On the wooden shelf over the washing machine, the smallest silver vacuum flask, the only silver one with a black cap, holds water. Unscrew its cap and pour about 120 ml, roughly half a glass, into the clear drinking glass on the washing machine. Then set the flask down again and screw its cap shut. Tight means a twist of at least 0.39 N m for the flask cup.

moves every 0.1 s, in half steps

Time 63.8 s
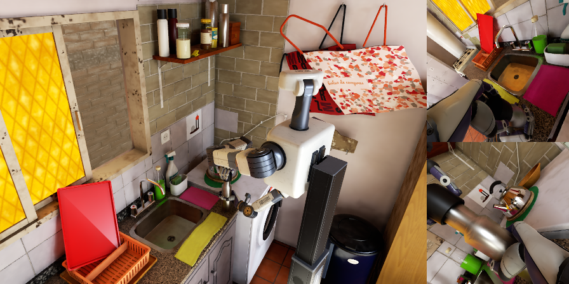C527 R515781616402496518518500598014t515523621i520557623m507547623r488553620l473573609e615730582 L523745614499600501584501555046t515485624i520425625m504424625r488432622l472417610e506678558

L499510498
L500510500
L500510500
L500510500
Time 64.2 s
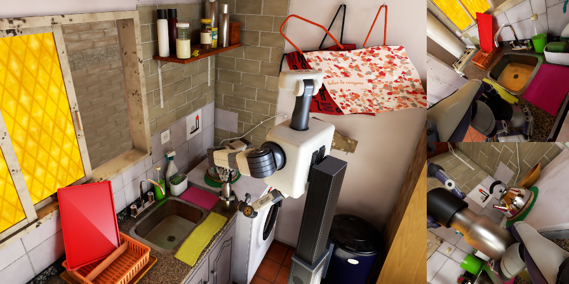C527 R515781616402496518518500598014t515523621i520557623m507547623r488553620l473573609e615730582 L523747614498600501584501555046t515485624i520425625m504424625r488432622l472417610e507679558

L500510500
L502510499e505518496
L501512497e506522494
L499512498e504516494
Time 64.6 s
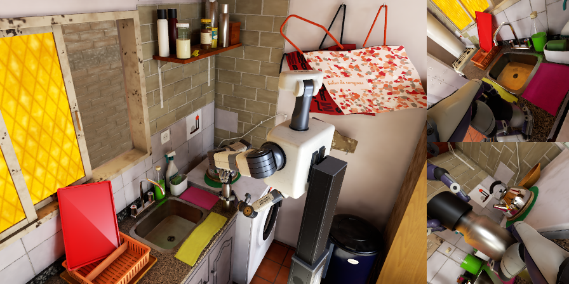C527 R515781616402497518518500598014t515523621i520557623m507547623r488553620l473573609e616731582 L523749614499600501584501555046t515485624i520425625m504424625r488432622l472417610e508682557

L500510500500500500500
L500510500
L500510500
L500510500
